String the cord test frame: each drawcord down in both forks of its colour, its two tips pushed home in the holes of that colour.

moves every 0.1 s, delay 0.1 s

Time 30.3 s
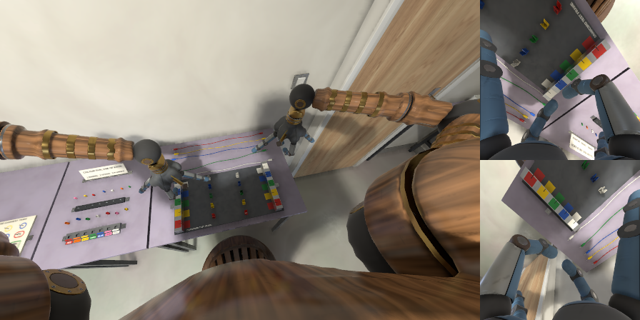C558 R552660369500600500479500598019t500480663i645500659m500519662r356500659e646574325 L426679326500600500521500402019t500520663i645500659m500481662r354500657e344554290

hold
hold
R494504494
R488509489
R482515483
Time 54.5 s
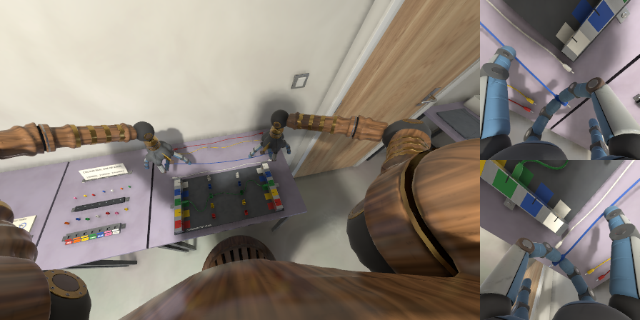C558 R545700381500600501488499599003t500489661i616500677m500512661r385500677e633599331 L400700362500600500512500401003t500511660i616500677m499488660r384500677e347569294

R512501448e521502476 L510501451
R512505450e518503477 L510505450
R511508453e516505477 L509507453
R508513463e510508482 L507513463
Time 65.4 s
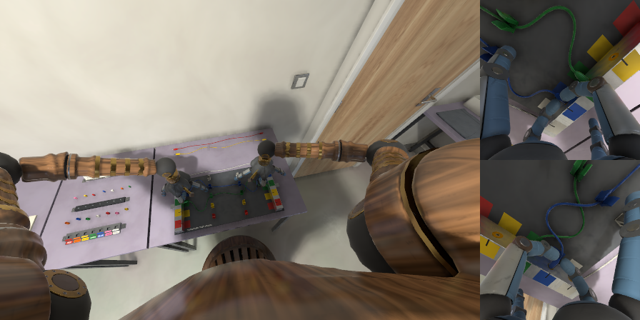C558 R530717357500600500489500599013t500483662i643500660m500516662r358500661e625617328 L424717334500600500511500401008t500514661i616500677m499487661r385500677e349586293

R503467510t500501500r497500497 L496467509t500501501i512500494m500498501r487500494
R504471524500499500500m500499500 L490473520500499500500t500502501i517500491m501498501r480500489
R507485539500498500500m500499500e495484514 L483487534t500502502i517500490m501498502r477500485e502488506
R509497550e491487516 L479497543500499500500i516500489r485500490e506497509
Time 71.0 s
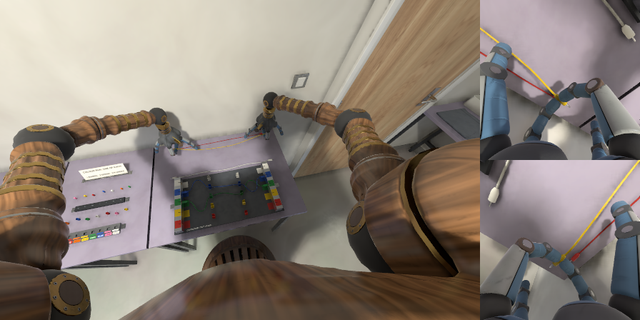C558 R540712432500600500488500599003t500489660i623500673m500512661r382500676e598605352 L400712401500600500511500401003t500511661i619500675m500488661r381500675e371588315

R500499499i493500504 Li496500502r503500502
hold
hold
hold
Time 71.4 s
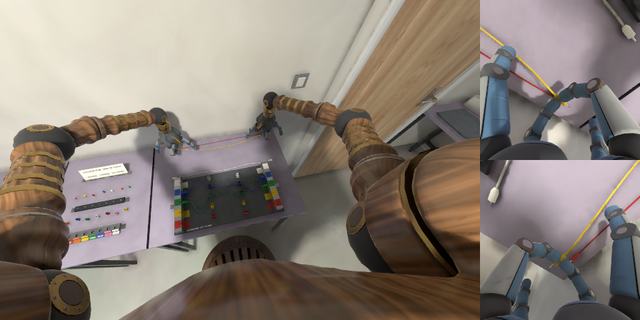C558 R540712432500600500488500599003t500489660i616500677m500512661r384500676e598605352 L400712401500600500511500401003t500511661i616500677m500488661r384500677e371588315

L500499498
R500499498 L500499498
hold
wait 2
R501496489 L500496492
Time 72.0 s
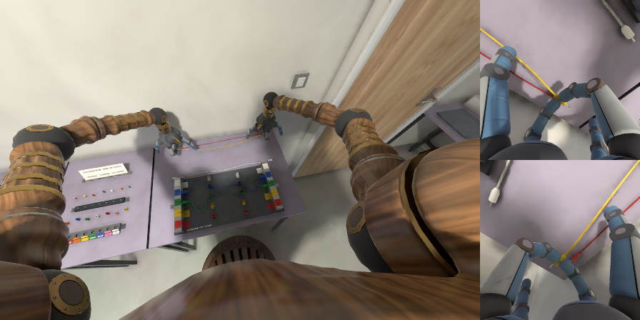C558 R540712432500600500488500599003t500489660i616500677m500512661r384500676e599605352 L400712401500600500511500401003t500511661i616500677m500488661r384500677e370588315

R502493478 L499493484
R503489466e523497490 L499489474
R503486456e528495487 L499485468
R504484451e530496484 L498485464
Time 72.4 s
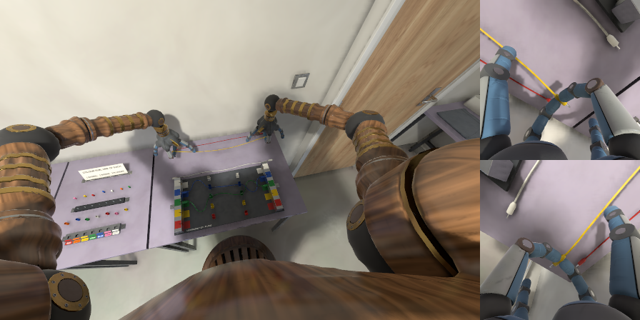C558 R541708418500600501488499599003t500489660i616500677m500512661r384500676e611603346 L400708391500600500511500401003t500511661i616500677m500488661r384500677e362582309

R504485449e529497482 L498485463
R504486448e527497482 L499485463
R504487448e525497482 L499486463
R505488448e524498481 L500489460
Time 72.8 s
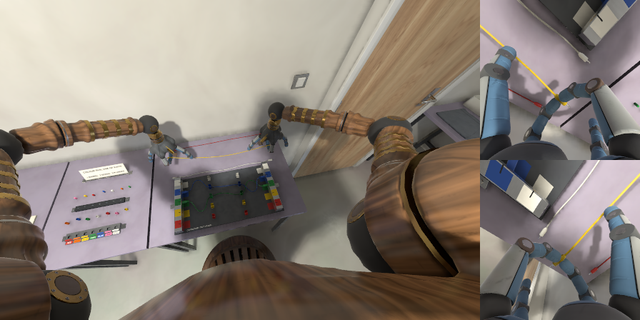C558 R543703399500600501488499599003t500489660i616500677m500512661r384500676e622602340 L399703377500600501511501401003t500511661i616500677m500488661r384500677e355576303

R507491447e522499480 L502491457
R508495447e522501478 L505494454
R510498447e520503477 L508498451
R511501447e520503476 L509500449
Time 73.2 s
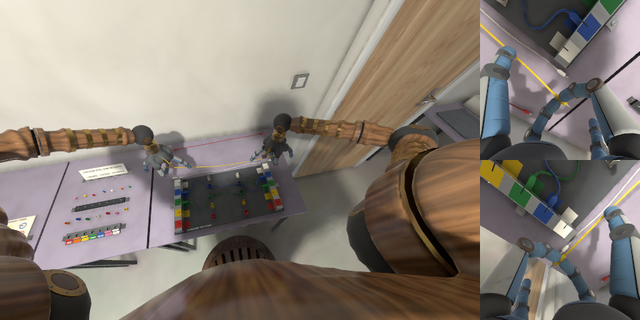C558 R547699374500600501488499599003t500489660i616500677m500512661r384500676e637601326 L401700356500600501511501401003t500511661i616500677m500488661r384500677e345569291

R512502448e519502475 L510501448
R512502448e518502474 L511503447
R512502448e517501474 L511503448
R512503448e516501473 L511503448e488507479
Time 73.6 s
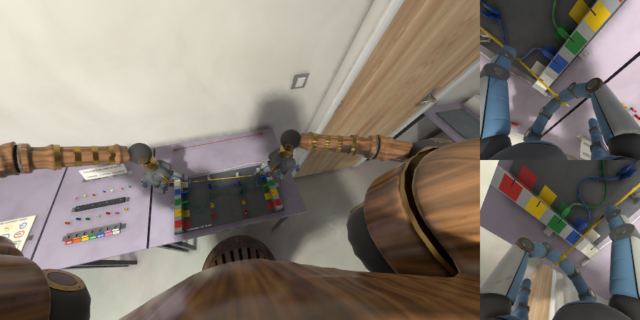C558 R551700354500600501488499599003t500489660i616500677m500512661r384500676e644602317 L405701336500600501511501401003t500511661i616500677m500488661r384500677e341568284

R512503448e515501473 L510503448e490508477
R511504450e514502473 L510504450e491509479
R510507455e511503475 L509507455
R507515472e504506485 L505515472
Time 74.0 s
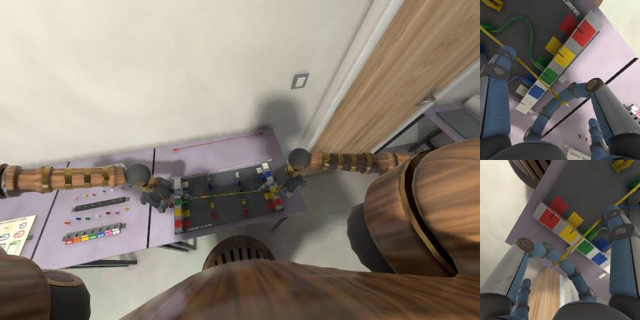C558 R557702331500600501488499599003t500489661i616500677m500512661r384500676e653602301 L410703313500600501511501401003t500511661i616500677m500488661r384500677e335573272

R502522488 L504522488
R495518498 L506518498
R487509501 L512509499
R477503502 L523503497
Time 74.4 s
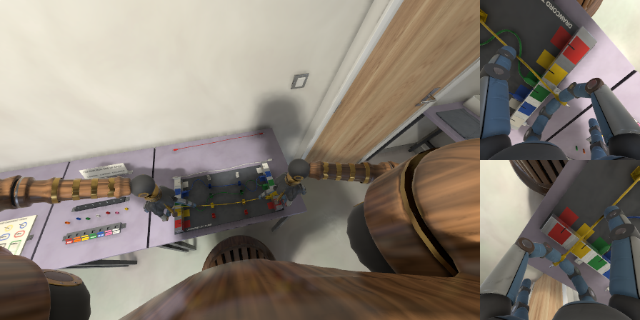C558 R555710328500600500488500599003t500489661i616500677m500512661r384500676e650608301 L414710310500600500511500401003t500511661i616500677m500488661r384500677e336580273

R468500503 L533500494
R462499504 L538499493e513525517
R462501505 L539501493
R470509503 L530509494
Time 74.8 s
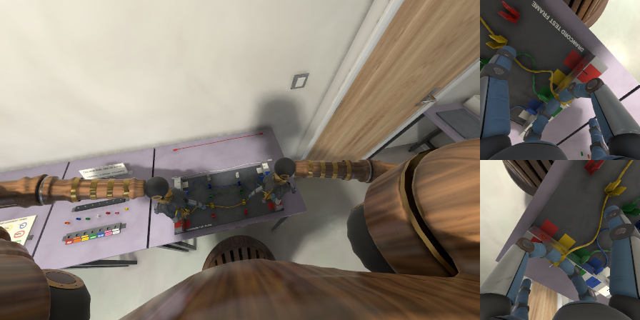C558 R539710330500600500488500599003t500489661i616500677m500512661r384500676e639618311 L429710307500600500511500401003t500511661i616500677m500488661r384500677e342590280

R481516502 L519516497
R491519500 L509518498
R498517499 L503516498
R501510499 L500509498
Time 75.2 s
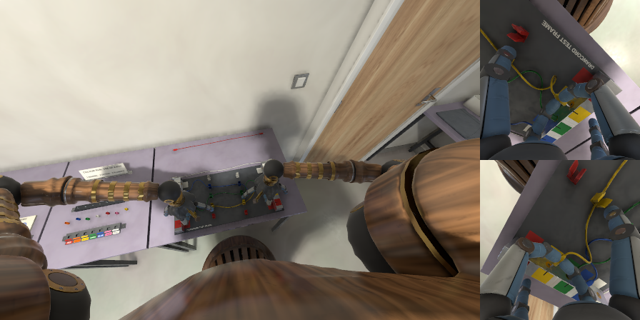C558 R534717330500600500488500599003t500489661i616500677m500512661r384500676e634623312 L435717306500600500511500401003t500511661i616500677m500488661r384500677e346597283

hold
hold
R500499499
L500500500
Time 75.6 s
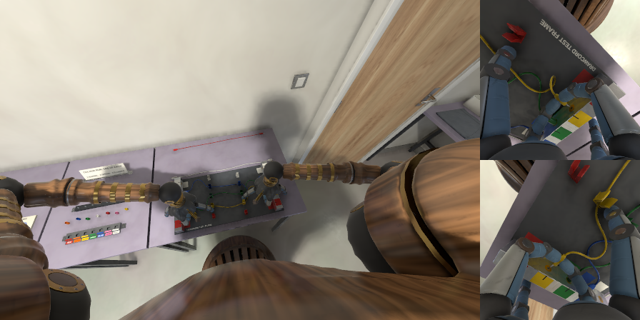C558 R534719331500600500488500599003t500489661i616500677m500512661r384500676e634624312 L434718306500600500511500401003t500511661i616500677m500488661r384500677e346598283

hold
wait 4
R500500500
L500500500
hold
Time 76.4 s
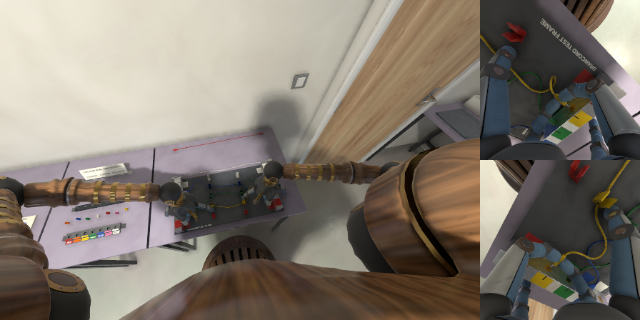C558 R534719331500600500488500599003t500489661i616500677m500512661r384500676e634624312 L434719307500600500511500401003t500511661i616500677m500488661r384500677e346598283

hold
hold
R502500499e500497503 L498499498
R505500499 L496499497
R506499499 L496500497
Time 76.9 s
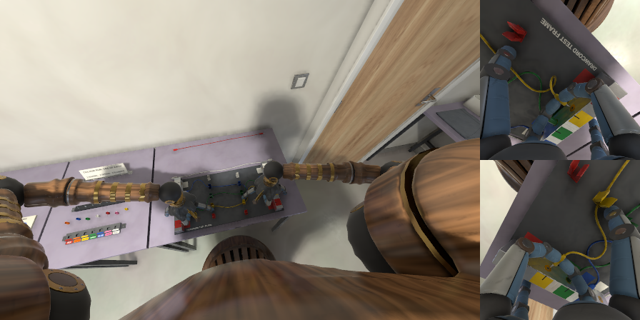C558 R535719331500600500488500599003t500489660i616500677m500512661r384500676e634623312 L434719307500600500511500401003t500511661i616500677m500488661r384500677e346598282

R505499500 L496500497
L497499498
hold
hold
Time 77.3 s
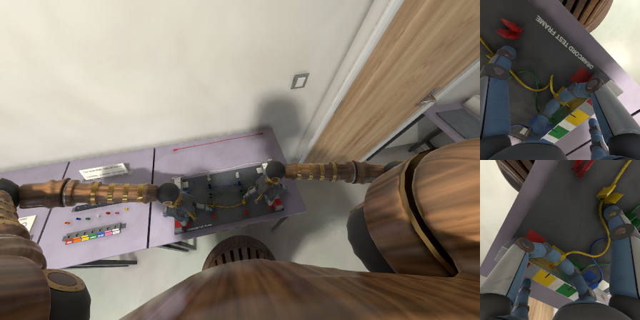C558 R536719331500600500488500599003t500489661i616500677m500512661r384500676e635622312 L433719306500600500511500401003t500511661i616500677m500488661r384500677e345597282

R504500499 L496500500e498500496
R508500498 L493500501500499500500
R509500499 L491500501500495500500
R508500501 L491500500500492500500
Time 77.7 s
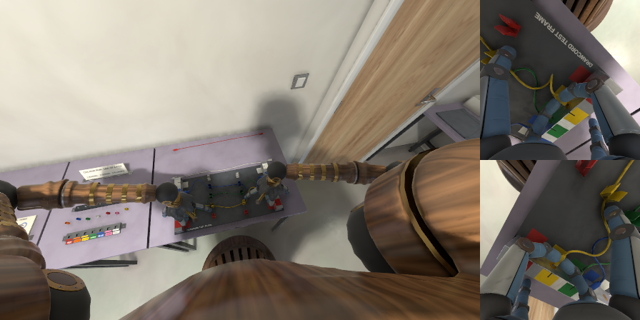C558 R538719330500600500488500599003t500489660i616500677m502512661r384500676e637621311 L431719306500600500514500401003t500511661i616500677m500488662r384500677e344597280

R509500503 L491501500500489500500
R509500503 L490501500500488501500
R509501503 L489501499
R508501503 L490501499501498500500
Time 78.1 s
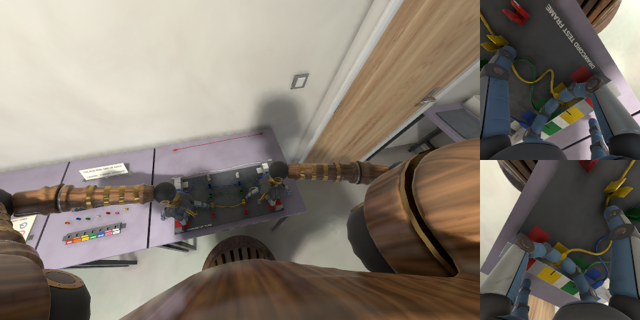C558 R540719331500600500488500599003t500489660i616500677m504512660r384500676e638620310 L429719306500600500528500404003t500511661i616500677m503488661r384500677e343599276

L493501499501499500500
L493501499500500501500
R504500502 L495501500500505501500
R503500502 L496501500500509501500e501494507
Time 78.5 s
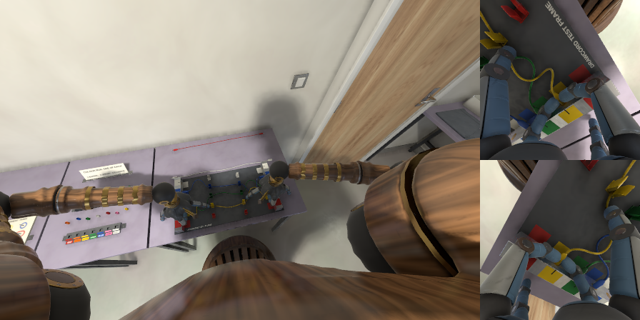C558 R540719331500600500488500599003t500489660i616500677m505512660r384500676e638620310 L429719306501600500527500404003t500511661i616500677m503488661r384500677e342599275

R501500501 L498501501500511500500
R500500501 L499501501500511500500
R500500501 L498501501500507500500
hold
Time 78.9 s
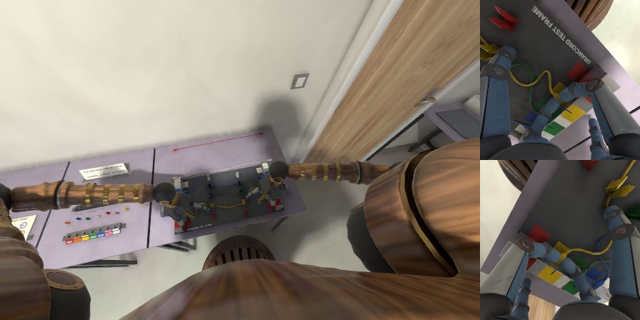C558 R540719331500600500488500599003t500489660i616500677m504512660r384500676e638620311 L429719307500600500513500401003t500511662i616500677m501488662r384500677e343596279

hold
Lm500529472
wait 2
R500500500t500515487m496476479r502500501 L500501500t500484486i499500500m500526477r501500500
R499500499t500512491i499500500m496481485r503500501 L501500499t500487489i498500501m501521482r502500501
Rt500509494m496486490 L502500499t500490493m501516488
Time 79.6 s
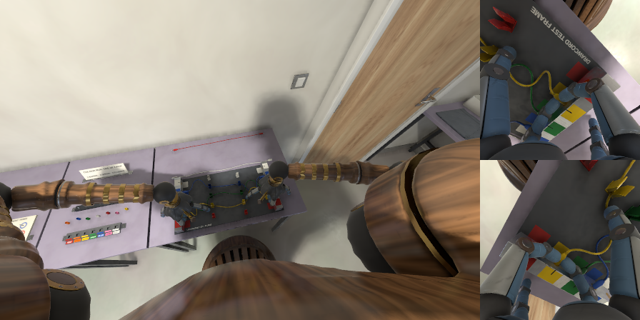C558 R540719331500600500488500599003t500489660i616500677m504512661r385500677e638620310 L429719306500600500512500401003t500511662i615500677m501488662r385500677e343596280

R498500498t500507496m497488492r501500501 L503500500t500492494i499500500m501514490
R498500498t500506496i499500500m497490493r499500500 Lt499493495m501512492r500500499
Rt500506497m497491494 Lt500494496i501500499m502510493r499500499
Rt500505497 Lt500494496m502509493
Ri501500500m497492495 Lt499495496m502508494
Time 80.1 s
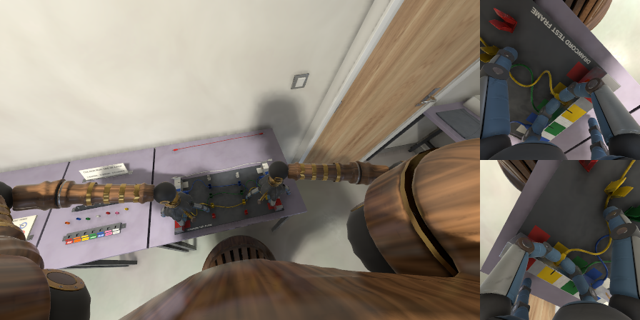C558 R540719331500600500488500599005t500488662i614500678m503513662r386500678e638620310 L430718306500600500512500401004t500512662i614500677m501488662r386500677e344596280

Rt500504497r499500500
Rm498493495 Lt499495497i501500500m502508495
Rt500504498 Lm503507495r499500500
Lt499496497
Ri500500499m498493496r500500499 Lt499497498m502505497
R499500499t500501499i508500496m498496497r492500496 Lt500499499m501502499r501500500
Rt500498500i517500491m498500499r483500491 Lt500501500m500499500
Rt500495501i523500486m498503501r477500486 Lt500501500m500499500
Ri519500487m498504501r481500487 L502500499t500502500m500498500
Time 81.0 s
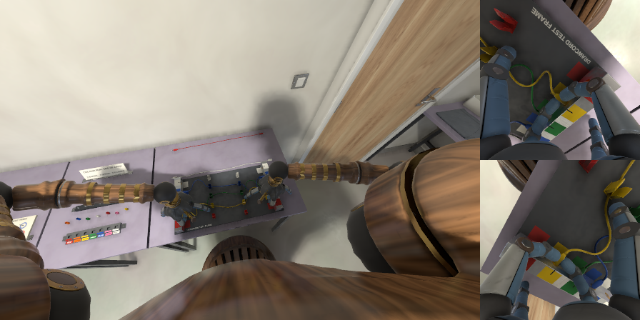C558 R539719331500600500488500599009t500486662i630500669m501514662r370500669e638621310 L430719306500600500512500401007t500513662i616500677m500486662r386500677e344596280

Rt500496501i515500488r485500488 Lt500502500m500498500
Rt500499500i510500492r491500492 Lt500502500m500498500
R500499499
Li504500498r496500498
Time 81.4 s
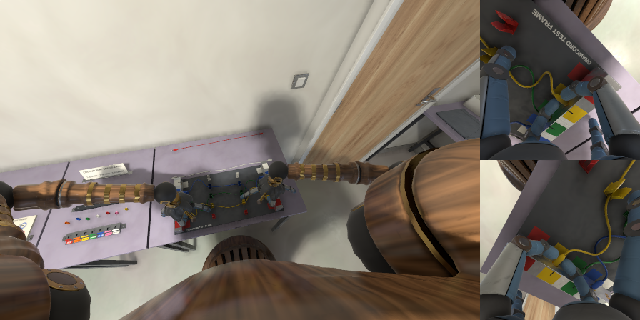C558 R539719331500600500488500599015t500483663i645500658m500517663r356500658e637621310 L430719306500600500512500401011t500515662i616500677m500484662r386500677e344596280

R500499499r499500500 L500499499t500501500i516500491r485500492
R500497499 L500497499i520500488r483500491
R500489499 L500490499i517500490r479500487
R501481500 L500481500i514500491
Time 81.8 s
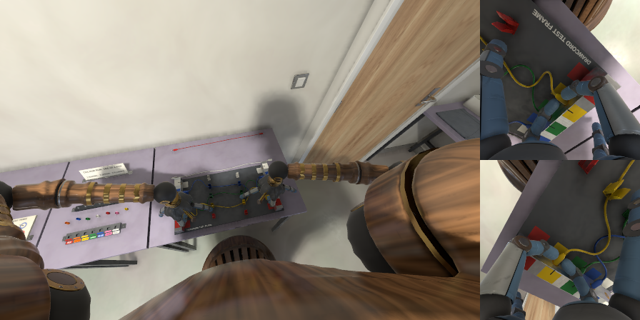C558 R539718331500600500488500599015t500483663i647500657m500517663r354500657e638621310 L430718306500600500512500401013t500516662i631500668m500484662r371500670e344596280

R502473506m500499500 L497472505i511500492r489500492e495481501
R503469514 L493469512i508500494r492500494
R505481529500499500500 L486480525500499500500r494500495
R508497542500498500500 L480494537500497500500i502500498
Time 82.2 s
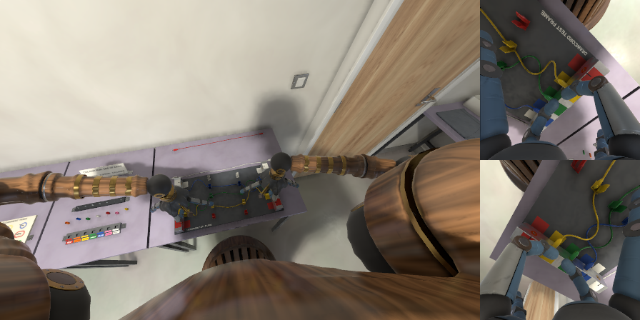C558 R540706336500600500488500599014t500483663i647500657m500517663r354500658e640616312 L428706311500600500512500401013t500517662i645500659m500484662r357500660e341588281

R510505550500497499500e494488519 L477501543500497500500e501488507
R510505550500497500500e493488520 L476502544500498500500i502500498r499500499e503492506
R509505549500498500500e492491518 L476501543500498500500i503500497
R510505548501498500500e491494516 L476501542501497500500
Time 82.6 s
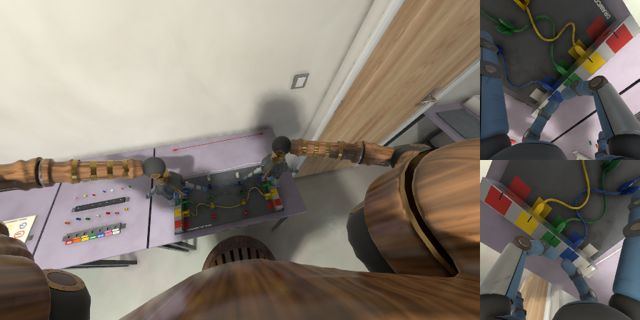C558 R545709359500600499484501599014t500483663i647500657m500516663r354500658e637609321 L417706331500600499516499401013t500517662i644500660m500484662r355500658e342580284

R510504548501497500500e490494516 L477501541501497500500
R510504547501498500500e488495517 L477501541501498500500
R509505546501498500500e487496517 L478502540501498500500
R508505542501498500500e487497516 L480502536501497501500
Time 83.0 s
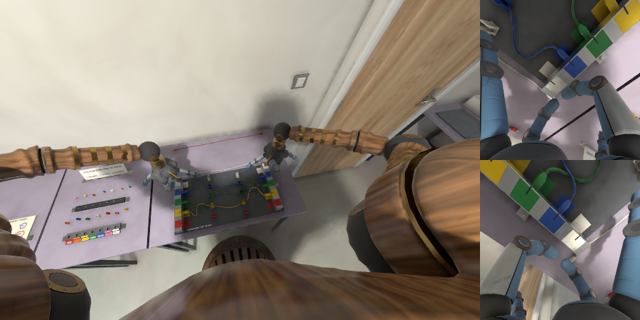C558 R549711381500600499480501598014t500483663i647500657m500516663r354500658e632607328 L406707350501600500520500402013t500517662i644500660m500484662r354500657e344579288

R506503531501498500500 L485501527
R504501520 L490500517501499500500
R503499509 L495499507
hold
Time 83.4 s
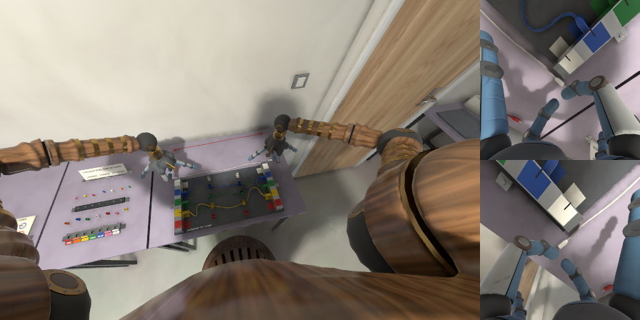C558 R551712391500600499478501598014t500483663i647500657m500516663r354500658e629606331 L401708358501600500522500402013t500517662i644500660m500484662r354500657e346579290

hold
L500499499
hold
hold
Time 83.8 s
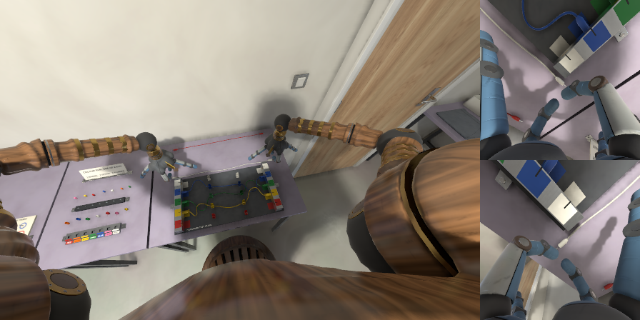C558 R551712391500600500478500598014t500483663i647500657m500516663r354500658e629606331 L401708359500600500522500402013t500517662i644500660m500484662r354500657e346579291

hold
hold
R497507498t500497500m500503500
R494516498
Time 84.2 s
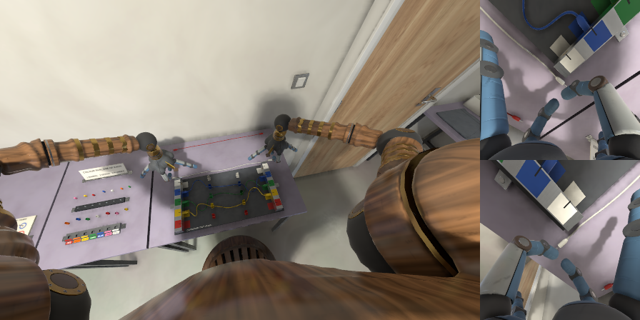C558 R550713391500600500478500598015t500482663i647500657m500517663r354500658e628607331 L401708359500600500522500402013t500517662i644500660m500484662r354500657e346579291

R493524498500499500500
R494526499e487513504
R496522498e489510503
R498515498
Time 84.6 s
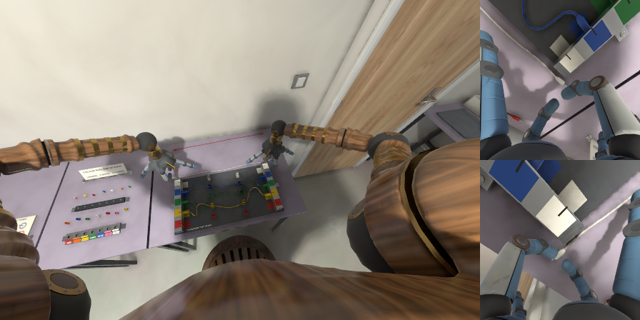C558 R548724390500600499477501597020t500480663i647500657m500519663r354500658e624613332 L401708359500600500522500402013t500517662i644500660m500484662r354500657e346579290

R500507499
hold
Rm500501501
Rt500500501
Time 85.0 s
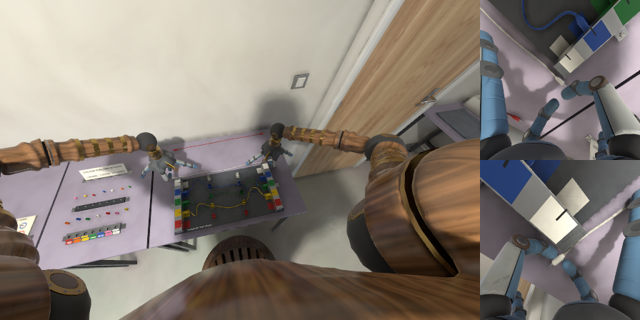C558 R548726391500600500477500597019t500481662i647500657m500519662r354500658e623614332 L401708359500600500522500402013t500517662i644500660m500484662r354500657e346579291

Rt500502501m500498501
Rt500504501m500496501
Rt500504501
Rt500505500m500495500
Rt500505500m500495500
Rt500500501m500499500
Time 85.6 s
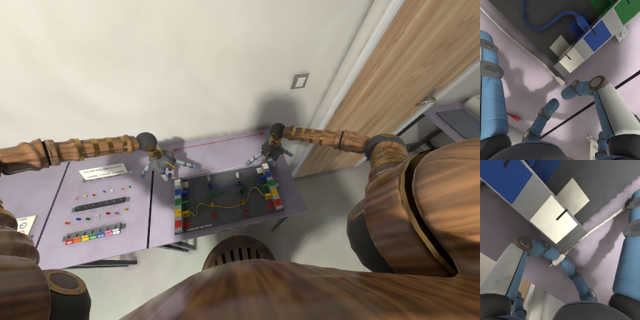C558 R548726391500600500477500597009t500486663i647500657m500514662r354500658e623614332 L401708359500600500522500402013t500517662i644500660m500484662r354500657e346579291

Rt500506495i496500503m500489492r502500501
Rt500514488i493500506m500478481r505500504
R500500498t500519482i492500506m500471472r508500506
R500490499t500519483i492500506m500472473r508500506
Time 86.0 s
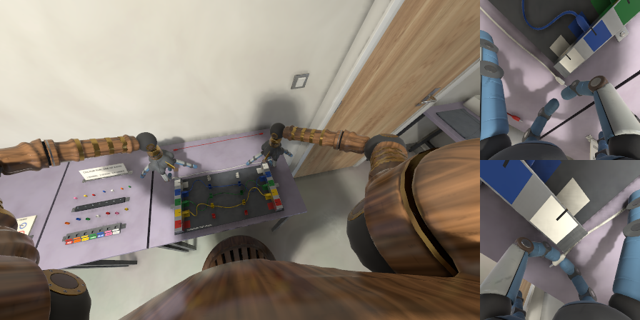C558 R547726391500600500477500597004t500488661i644500659m500512661r358500660e623614332 L401708359500600500522500402013t500517662i644500660m500484662r354500657e346579291

R501478499t500519483i492500506r508500506
R500467502t500519484i492500506m500473474r508500506 L501500499
R499461507500499500500i492500505r508500505e504479510 L502500499499499500500
R497463518500498500500i492500505r508500505e496479516 L506501500498496500500
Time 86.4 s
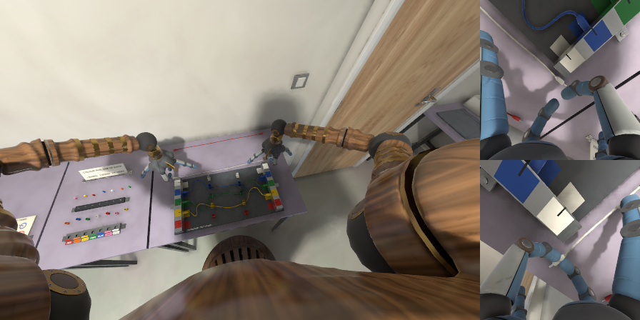C558 R547716391500600500477500597003t500488661i634500667m500511661r367500668e626608333 L402708359500600500522500402013t500517662i644500660m500484662r354500657e346580291

R496470529500497500500i492500505r508500505e488483520 L509502502497494499500
R494480537500497500500i492500505r508500505e480489522 L511504503497493498500
R493488541500497500500i492500504r509500505e475492523 L511504503496493499500
R494490542500496500500i492500504e472492524 L512503502496493499500
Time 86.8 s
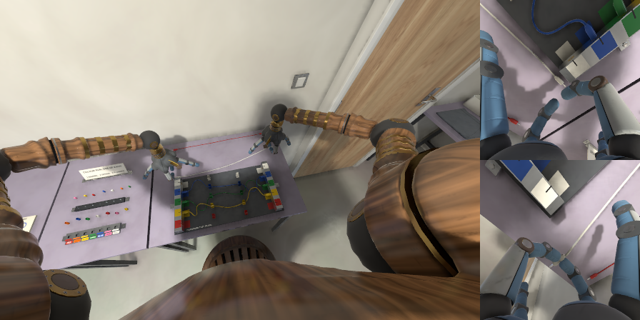C558 R545704405500600500473500596003t500488661i624500673m500511661r377500674e620601342 L405709360502600496531495405013t500517662i644500660m500484662r354500657e349583295

R494489541501496500500i493500504r505500502e471493523 L513503502496492498500
R494489540501497500500e470495521 L512503502497492498500
R494490538501497500500e469495520 L511503502497493499500
R495492531501497500500 L509503501497494499500
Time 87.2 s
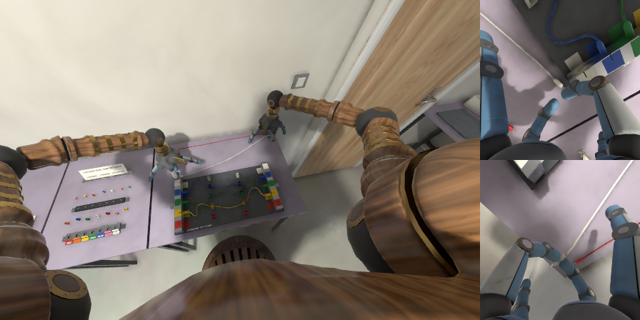C558 R543701421500600499468501595003t500488661i617500676m500511661r383500677e611599348 L410711361505599491541489409013t500517662i644500660m500484662r354500657e352585297

R497494522501498500500i499500500r501500500 L507502501498496499500
R499496511
L501499499500499500500
hold
